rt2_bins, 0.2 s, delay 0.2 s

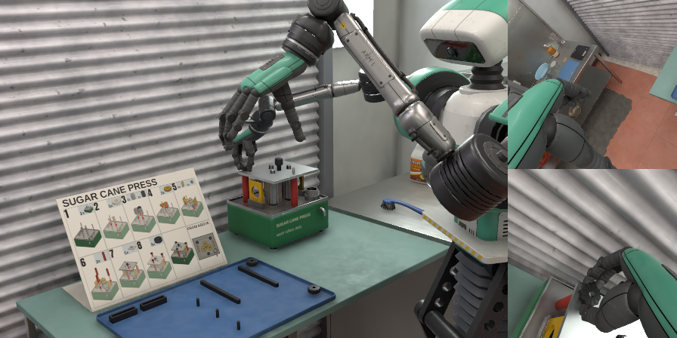R 387 -720 229, 0 1 -100, 44 -90 -1, 24, tips 13 28 124, 24 66 125, 5 67 125, -10 41 58, -21 40 52. L 504 208 526, 0 0 -100, -100 0 0, 96, tips 15 12 123, 21 -106 124, 4 -106 125, -13 -107 122, -28 -104 102. Base. Camera 688 1153 739, -17 -95 -26, -98 18 -4

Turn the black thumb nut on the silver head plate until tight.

0 129 128 128 128 128 47 230 128 128 128 128 128 128 128 128 128 128 128 128 128 128 128 128 128 128 128 128 128 0 128 128 128 128 128 128 128 128 128 128 128 128 128 128 128 128 128 128
